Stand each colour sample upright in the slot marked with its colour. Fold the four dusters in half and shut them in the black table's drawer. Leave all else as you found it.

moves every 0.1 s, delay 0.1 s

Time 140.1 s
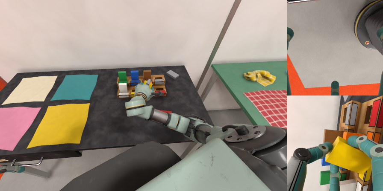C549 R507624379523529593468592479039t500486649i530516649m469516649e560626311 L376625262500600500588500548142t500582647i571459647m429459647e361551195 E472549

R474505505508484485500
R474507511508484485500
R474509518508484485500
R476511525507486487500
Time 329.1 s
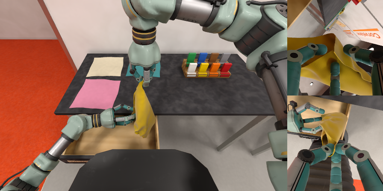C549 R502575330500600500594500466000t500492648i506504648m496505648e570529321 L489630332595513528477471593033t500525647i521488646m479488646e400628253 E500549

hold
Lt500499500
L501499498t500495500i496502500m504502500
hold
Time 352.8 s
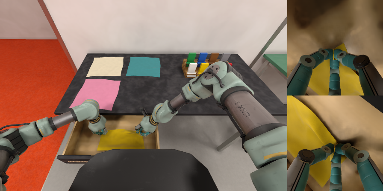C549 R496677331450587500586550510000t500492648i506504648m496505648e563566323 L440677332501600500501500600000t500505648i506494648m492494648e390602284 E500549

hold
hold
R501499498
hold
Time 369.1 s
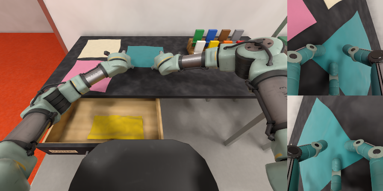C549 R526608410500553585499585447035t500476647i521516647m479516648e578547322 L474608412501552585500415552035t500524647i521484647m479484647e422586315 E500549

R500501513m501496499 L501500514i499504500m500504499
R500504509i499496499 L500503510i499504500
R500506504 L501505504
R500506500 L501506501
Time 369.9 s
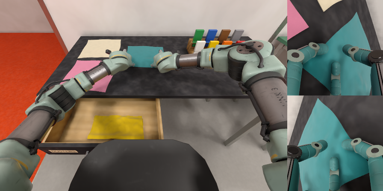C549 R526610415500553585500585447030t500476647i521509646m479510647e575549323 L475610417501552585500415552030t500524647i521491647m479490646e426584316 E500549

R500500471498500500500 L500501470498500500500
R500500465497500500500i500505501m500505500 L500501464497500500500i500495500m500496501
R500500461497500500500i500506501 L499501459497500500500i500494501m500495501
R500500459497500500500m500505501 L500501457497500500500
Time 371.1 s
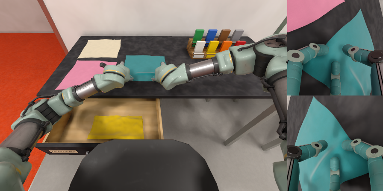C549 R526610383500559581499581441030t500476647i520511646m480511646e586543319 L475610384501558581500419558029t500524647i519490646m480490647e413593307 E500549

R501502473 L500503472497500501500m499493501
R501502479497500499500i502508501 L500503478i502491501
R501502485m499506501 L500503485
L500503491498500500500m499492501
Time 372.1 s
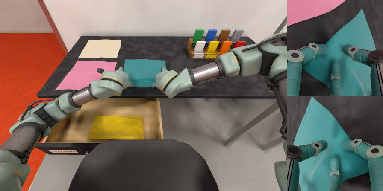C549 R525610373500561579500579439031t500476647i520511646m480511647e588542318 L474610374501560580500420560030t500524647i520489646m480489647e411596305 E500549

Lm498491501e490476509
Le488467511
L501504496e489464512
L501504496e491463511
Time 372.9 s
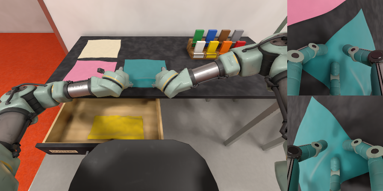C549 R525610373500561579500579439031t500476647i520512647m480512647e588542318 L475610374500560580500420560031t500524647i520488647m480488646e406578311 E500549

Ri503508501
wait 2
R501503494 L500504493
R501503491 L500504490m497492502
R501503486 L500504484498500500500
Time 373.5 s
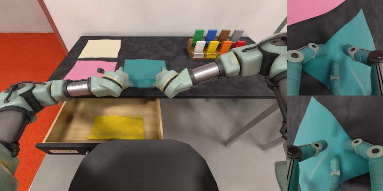C549 R525610373500561579500579439031t500476647i520512646m480512647e588542318 L475610374500560580500420560031t500524647i520488646m480488646e406577311 E500549

R501503481498500500500 L500504479
R501503475 L500504474497500500500
R501503471497500500500 L500504470
R500503468497500500500i502508502m499505501 L500504467496500500500m499493501
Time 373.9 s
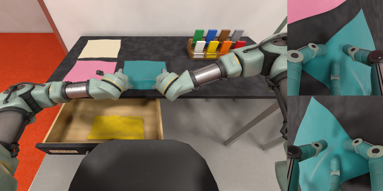C549 R525610368500561579500579439031t500476647i521512646m480512647e588542318 L474609369500561580500420561032t500524647i521488646m479488647e405578311 E500549

R500503468 L501504467
R500503471497501500500i501508502 L501504469
R501503474 L501504472
R501503479i501508501 L500504477497501500500
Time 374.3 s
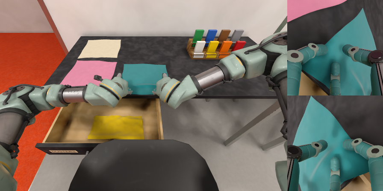C549 R525610360500562578500578438031t500476647i521511647m480512647e588541318 L474609360500562578499422562032t500524647i520488646m479488647e405579310 E500549

R501503482498500500500 L500504481i501490502
hold
R500502492498500500500 Lm500493501
R500502495i502509501 L501504494i502490502
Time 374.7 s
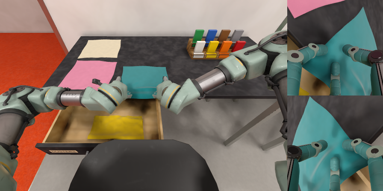C549 R526610355500563578500578437031t500476647i520511647m480511647e587541318 L474610355501563578500422563031t500524647i520488647m479488647e404579310 E500549

hold
Rm499506501
hold
Li502489502
Lm500493501
R500500496t500492500i510514501m491511501 L501502495t500508500i510484501m493488500
R500497496t500490500i513516500m488513500 L500498495t500510500i514482500m489486500
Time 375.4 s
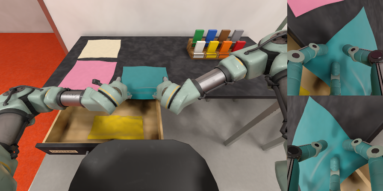C549 R525610354500563577500577437031t500476647i521511646m480511647e587541318 L474610355501563578500422563031t500524647i520489647m479488647e404579310 E500549

R500494493i514517500m486514500 L500495492i516481500m487485500
R501494489i514515501m486512500 L500494488i515482500m487487501
R501495484i512512501m489509500 L500496484i513486500m489490500
R501497480i509508501m493506500 L500498480
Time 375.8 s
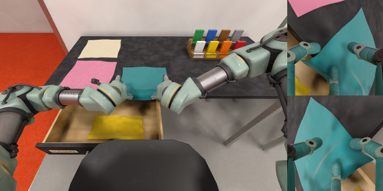C549 R525608353500564577500577436057t500467647i530522646m468522646e587539318 L474608353501563577500423563056t500533647i531479646m469479646e404578310 E500549

R501498478i506506501m496503501 L500499478i507492500m496496500
R500498478i503503501m501498501 L500498477i500501501m500501501
R500500479i495492500m506493501 L501500479i494510501m505507501
R500505482i493490500m507492500 L501505481i492512501m506509501
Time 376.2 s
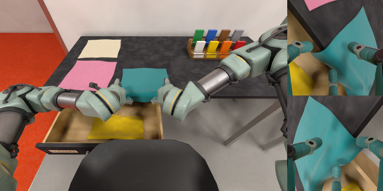C549 R526607346500564577500577436066t500466647i537528647m464524647e586538319 L474608346501564577500423564066t500533647i537472646m465475647e405578310 E500549

R500511485 L501511485i493509500m505507500
R500515489i496495500 L500514489
R500517493 L500516493
R500518497 L500515497
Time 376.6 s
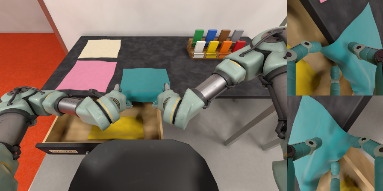C549 R525611342500564577500577436053t500466647i531518647m470518647e583540320 L474611342501564577500423564052t500533647i530482647m470482647e406580310 E500549

R500516502 L500514502
R500511508 L500509508
R500505512 L500504513
R500501514 L501500515
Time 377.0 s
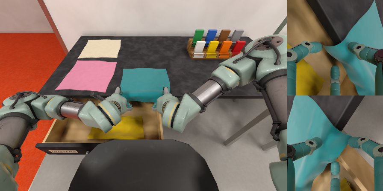C549 R525616343500564577500577436052t500466647i530517647m470518647e582545321 L474616343501564577500423564052t500533647i529483647m470483647e405584308 E500549

R500499513 L501498514
R500498511 L501498511
R500498507 L500498507
hold
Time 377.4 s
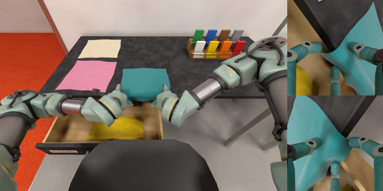C549 R525616347500564577500577436052t500466647i530517647m470518647e584545320 L474616348501564577500423564052t500533647i529483647m470483647e405583308 E500549

hold
hold
hold
hold
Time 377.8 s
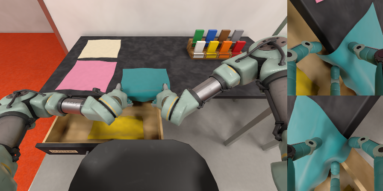C549 R525616348500564577500577436052t500466647i530517647m470518647e584545320 L474616348501564577500423564052t500533647i529483647m470483647e404582308 E500549

R500499499
R500499500 L501498500
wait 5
R500498496t500492500i507504500m493503500 L501498496t500508500i507496500m494496500
R499498493t500486500i512507500m488506500 L502498493500499501500t500517500i514492500m487492500
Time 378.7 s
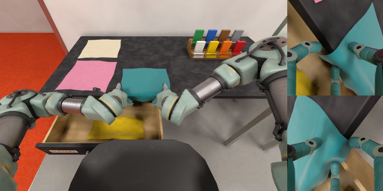C549 R525616348500564577500577436052t500466647i530517647m470518647e585545320 L474616349501564577500423564052t500534647i529483647m470483647e404582309 E500549

R499498490t500487500m489506500 L503498490t500518500i516491500m485491500
R498498489 L504498489
R497499489 L504499489
R496499490 L505500490
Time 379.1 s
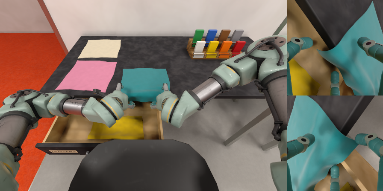C549 R525616346500564577500577436078t500453647i541524647m459523647e584545320 L475616346500564577500423564087t500552647i544474647m456474647e406583309 E500549

R495500492 L506502492
R495501494 L507504494
R495502496 L508506495
R495503497 L507506497
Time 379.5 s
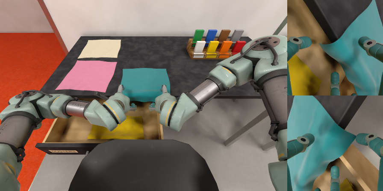C549 R524617344500564577500577436079t500452647i542524647m459524647e581546321 L477617344500564577500423564089t500552647i546473647m455474647e408584310 E500549

R496504499 L506506499
R496505500 L505506500
R497504500 L504505500
R498504500 L503504500
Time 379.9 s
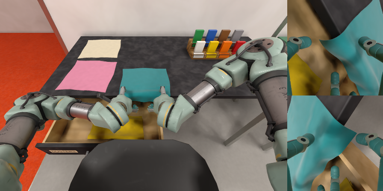C549 R522618344500564577500577436079t500452647i542524647m459524647e579547322 L479619344500564577500423564089t500552647i546473647m455474647e410586310 E500549

hold
hold
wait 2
R499499499t500495500i504503500m495503500 L502500500t500505500i504498500m495498500
R499500500 L504501502
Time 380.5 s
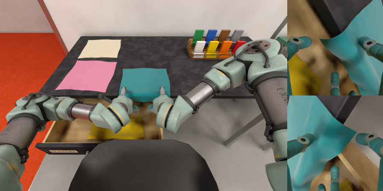C549 R522619344500564577500577436079t500452647i542524647m459524647e579548322 L479620344500564577500423564089t500552647i546473647m455474647e411587310 E500549

R499501501 L505502504
R499501503t500498500 L506502505
R499501506 L505501507
R499500508 L505499509500501500500
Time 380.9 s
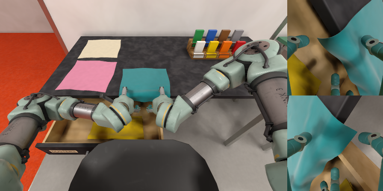C549 R521620344500564577500577436089t500448647i545527647m454526647e578549322 L481621346500564577500423564098t500557647i549472647m450472647e412588310 E500549

R499500510 L503498511
R499499511 L502498511
R500499512 L501498511
R500499511 L500498510
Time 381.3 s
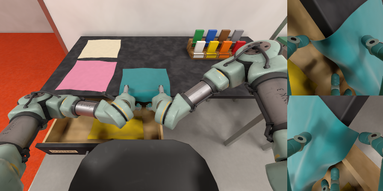C549 R521620348500564577500577436089t500447647i545527647m454526647e579549322 L482622349500564577501423564098t500557647i549471647m450472647e412586311 E500549

R501499509 L500498508
R500498507 L500498506
hold
hold
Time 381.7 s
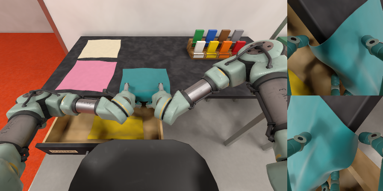C549 R521621351500564577500577436089t500447647i545527647m454526647e580549321 L482621352500564577501423564098t500557647i549471647m450472647e412585311 E500549

hold
R500499499 L500499499
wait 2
R500499495 L500499495
R500499491500501500500 L500499492
R500500489 L501500490
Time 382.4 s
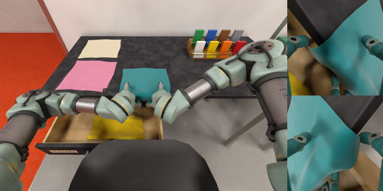C549 R521620352500564577500577436089t500447647i545527647m454526647e580549321 L482621353500564577501423564098t500557647i549471647m450472647e412585311 E500549

R500502491 L501501491
R500505494 L501504493
R500506497 L500506496
R500505499 L500505500
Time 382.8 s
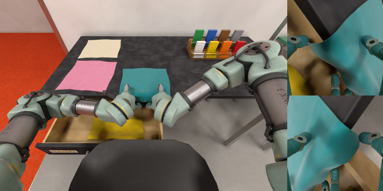C549 R521621349501564577499577436089t500447647i545527647m454526647e579550322 L482622350501564577501423564098t500557647i549471647m450472647e412586311 E500549

R500502502 L500502503500499500500
R500501505 L500501507
R500500508 L500500510t500499500
R501500510t500501500 L500500513
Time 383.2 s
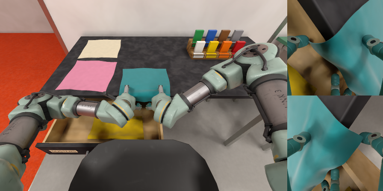C549 R521623350501564577499577436090t500446647i545527647m454526647e579551322 L482623351500564577500423564099t500559647i549471647m450472647e412587311 E500549

R501500511 L500500513
R501500509 L500500512t500498500
R500499507 L500499509
R500497504 L500497505
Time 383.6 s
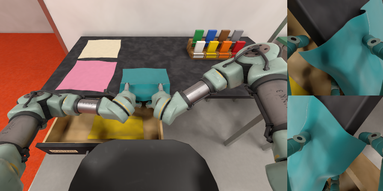C549 R521623353501564577499577436090t500446646i545527647m454526647e580551322 L482623355500564577500423564099t500559646i549471647m450472647e412586312 E500549

R500494502t500502500 L500495503
R500492500 L500493501
R500491499 L500492500
Rt500499500 L500493498
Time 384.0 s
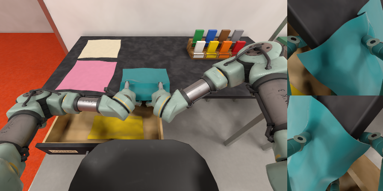C549 R521622354501564577499577436089t500448646i545527647m454526647e580549321 L482623356500564577500423564098t500557646i549471647m450472647e412585312 E500549

Rt500499500 Lt500501500
hold
hold
hold
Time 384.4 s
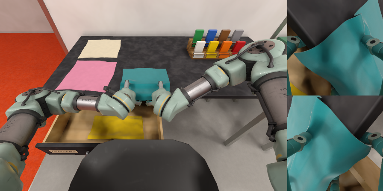C549 R521620354501564577499577436089t500447646i545527647m454526647e580548321 L482621356500564577500423564098t500557646i549471647m450472647e412584312 E500549

hold
L500498499
hold
Rt500504500i497498500m504498500 Lt500496500i497502500m503501500
R500497496t500512500i490494500m510494500 L500497497t500488500i490506500m510505500
R501496494500499500500t500512500m510494500 L499496494500501500500
R502494492t500512500i490494500m510494500 L498494490t500491500i490506500m510506500
R503494491t500512500i489493500m511494500 L497493487t500490500i490506500m510506500
